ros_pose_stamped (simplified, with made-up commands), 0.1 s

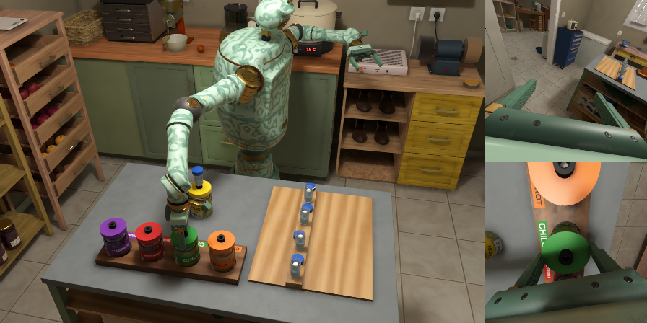R 90 -801 129, -1 0 -100, 40 -92 0, 83. L 433 380 264, 61 -72 -34, -76 -65 1, 110. Base. Camera 689 -1646 1125, -34 74 -58, 92 39 -3
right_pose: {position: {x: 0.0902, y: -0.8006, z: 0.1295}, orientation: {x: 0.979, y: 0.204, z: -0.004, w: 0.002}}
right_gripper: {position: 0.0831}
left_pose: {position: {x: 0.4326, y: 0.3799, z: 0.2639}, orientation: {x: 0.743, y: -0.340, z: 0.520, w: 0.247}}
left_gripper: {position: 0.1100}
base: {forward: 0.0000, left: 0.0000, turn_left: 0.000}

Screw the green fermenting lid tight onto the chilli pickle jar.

right_pose: {position: {x: 0.0933, y: -0.8010, z: 0.1095}, orientation: {x: 0.999, y: 0.045, z: -0.004, w: 0.000}}
right_gripper: {position: 0.0731}
left_pose: {position: {x: 0.4331, y: 0.3757, z: 0.2657}, orientation: {x: 0.744, y: -0.341, z: 0.519, w: 0.246}}
base: {forward: 0.0001, left: 0.0000, turn_left: 0.000}
